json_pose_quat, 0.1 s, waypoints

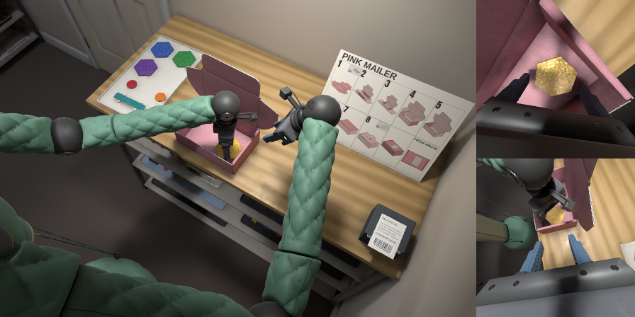R 741 -411 228, -3 57 -82, 100 -2 -6, 50. L 731 -254 46, 0 0 -100, -88 -47 0, 98. Base. Camera 216 -646 1095, 40 28 -87, 54 -84 -2
{"right": {"position": [0.741, -0.411, 0.228], "rotation": [0.230, -0.686, -0.662, -0.196], "gripper": 0.050}, "left": {"position": [0.731, -0.254, 0.046], "rotation": [0.001, -0.858, 0.513, 0.000], "gripper": 0.098}, "base": [0.000, 0.000, 0.000]}

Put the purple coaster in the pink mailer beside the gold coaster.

{"left": {"position": [0.731, -0.250, 0.072], "rotation": [0.001, -0.861, 0.509, -0.002]}}
